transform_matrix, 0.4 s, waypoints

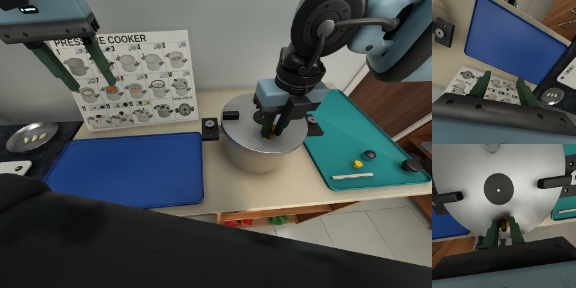R 430 -77 164, 1 0 -100, 31 -95 0, 22. L 397 297 271, 0 0 -100, -46 89 0, 56. Base. Camera 178 13 422, 59 11 -80, 18 -98 0
right matrix: 0.951 0.310 0.006 0.430 0.310 -0.951 0.001 -0.077 0.005 0.001 -1.000 0.164; gripper: 0.022
left matrix: -0.889 -0.458 0.000 0.397 -0.458 0.889 0.004 0.297 -0.002 0.004 -1.000 0.271; gripper: 0.056
base: 0.000 0.000 0.000

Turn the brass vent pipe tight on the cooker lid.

right matrix: 0.810 -0.586 0.005 0.431 -0.586 -0.810 0.003 -0.077 0.002 -0.005 -1.000 0.162; gripper: 0.016
left matrix: -0.889 -0.458 -0.001 0.397 -0.458 0.889 0.004 0.297 -0.001 0.004 -1.000 0.271
